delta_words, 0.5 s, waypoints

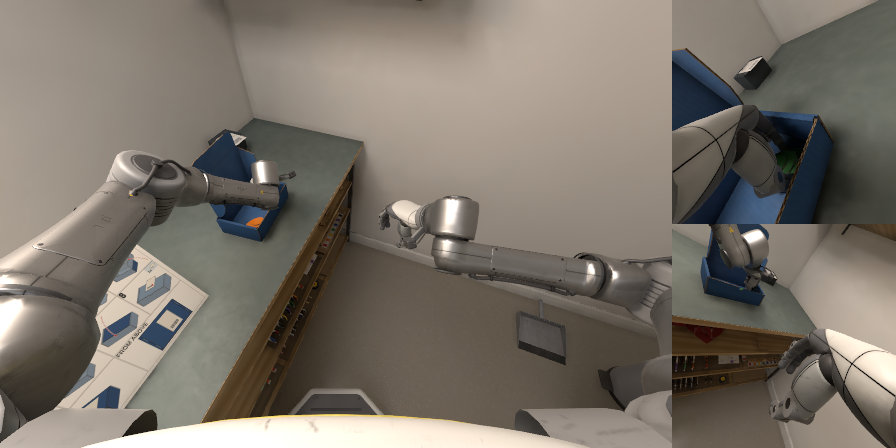R 155 550 415, -4 100 8, -43 -9 90, 51, tips 13 17 134, 25 84 135, 7 85 135, -11 43 71. L -259 682 684, 0 100 1, 56 1 -83, 24, tips 14 -21 134, 17 -76 136, 7 -48 73, -11 -45 65. Base. Head 0 50. Camera 701, 0 77 63, 100 0 0

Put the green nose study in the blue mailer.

R right 0 open 1t499500500i500500500m500500500r500500500 L down 2 tipaway 0 open 14t499509500i500488500m500500504r500501504 B500500500
